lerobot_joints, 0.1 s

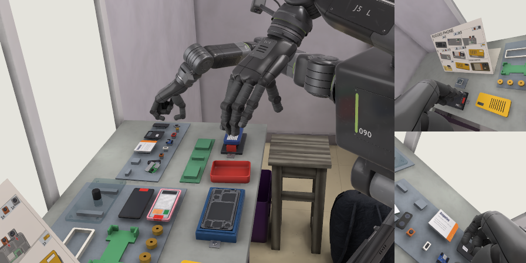R joints 105 106 -89 117 64 -76 52, 358 -563 95, 0 0 -100, 77 -64 0, 16, tips 17 24 106, 17 68 108, 6 44 75, -10 40 66, -22 39 60. L joints 133 15 -84 87 89 -96 72, 477 -5 343, 0 0 -100, -100 0 0, 96, tips 15 12 123, 21 -106 124, 4 -106 125, -13 -107 122, -28 -104 102. Torso joints 217. Base. Camera 915 527 660, -46 -77 -45, -84 54 -7
{"right_j1.pos": 105.4, "right_j2.pos": 106.4, "right_j3.pos": -89.1, "right_j4.pos": 117.0, "right_j5.pos": 63.7, "right_j6.pos": -75.6, "right_j7.pos": 51.5, "right_grip.pos": 17, "right_thumb_x.pos": 16.9, "right_thumb_y.pos": 24.4, "right_thumb_z.pos": 106.0, "right_index_x.pos": 17.1, "right_index_y.pos": 67.8, "right_index_z.pos": 107.6, "right_middle_x.pos": 5.9, "right_middle_y.pos": 43.9, "right_middle_z.pos": 74.7, "right_ring_x.pos": -10.3, "right_ring_y.pos": 39.7, "right_ring_z.pos": 66.3, "right_little_x.pos": -21.7, "right_little_y.pos": 39.3, "right_little_z.pos": 60.3, "left_j1.pos": 133.0, "left_j2.pos": 15.5, "left_j3.pos": -83.6, "left_j4.pos": 87.1, "left_j5.pos": 89.1, "left_j6.pos": -96.1, "left_j7.pos": 71.6, "left_grip.pos": 100, "left_thumb_x.pos": 15.1, "left_thumb_y.pos": 12.0, "left_thumb_z.pos": 123.1, "left_index_x.pos": 21.1, "left_index_y.pos": -105.7, "left_index_z.pos": 124.2, "left_middle_x.pos": 4.0, "left_middle_y.pos": -106.2, "left_middle_z.pos": 125.3, "left_ring_x.pos": -12.5, "left_ring_y.pos": -106.9, "left_ring_z.pos": 121.5, "left_little_x.pos": -28.1, "left_little_y.pos": -104.4, "left_little_z.pos": 102.2, "t1.pos": 217.4, "forward.pos": 0.0, "left.pos": 0.0, "turn_left.pos": 0.0}

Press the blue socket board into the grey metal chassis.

{"right_j1.pos": 104.8, "right_j2.pos": 106.5, "right_j3.pos": -91.9, "right_j4.pos": 116.6, "right_j5.pos": 61.2, "right_j6.pos": -73.5, "right_j7.pos": 54.0, "right_grip.pos": 12, "right_thumb_x.pos": 17.5, "right_thumb_y.pos": 30.0, "right_thumb_z.pos": 104.4, "right_index_x.pos": 18.7, "right_index_y.pos": 60.8, "right_index_z.pos": 105.1, "right_middle_x.pos": 5.9, "right_middle_y.pos": 43.9, "right_middle_z.pos": 72.7, "right_ring_x.pos": -10.3, "right_ring_y.pos": 40.3, "right_ring_z.pos": 65.3, "right_little_x.pos": -20.7, "right_little_y.pos": 39.3, "right_little_z.pos": 58.3, "left_j1.pos": 132.9, "left_j2.pos": 15.5, "left_j3.pos": -83.7, "left_j4.pos": 87.1, "left_j5.pos": 89.1, "left_j6.pos": -96.1, "left_j7.pos": 71.6, "left_grip.pos": 100, "left_thumb_x.pos": 15.1, "left_thumb_y.pos": 12.0, "left_thumb_z.pos": 123.1, "left_index_x.pos": 21.1, "left_index_y.pos": -105.7, "left_index_z.pos": 124.2, "left_middle_x.pos": 4.0, "left_middle_y.pos": -106.2, "left_middle_z.pos": 125.3, "left_ring_x.pos": -12.5, "left_ring_y.pos": -106.9, "left_ring_z.pos": 121.5, "left_little_x.pos": -28.1, "left_little_y.pos": -104.4, "left_little_z.pos": 102.2, "t1.pos": 217.7, "forward.pos": 0.1, "left.pos": 0.1, "turn_left.pos": 0.0}
